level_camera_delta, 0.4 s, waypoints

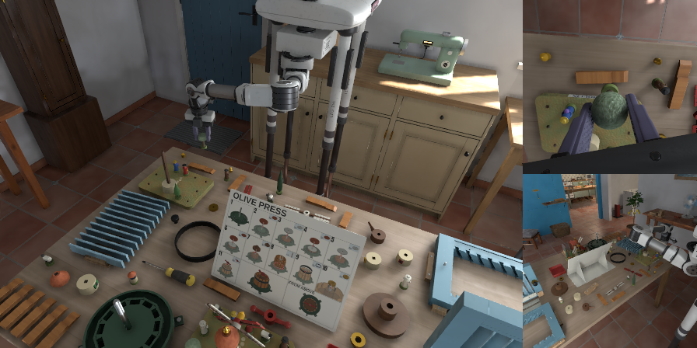R -231 799 1183, 1 100 0, 99 -1 -16, 40. Base. Camera 972, 1 64 77, 100 -2 0

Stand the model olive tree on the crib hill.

R413500580501535501496
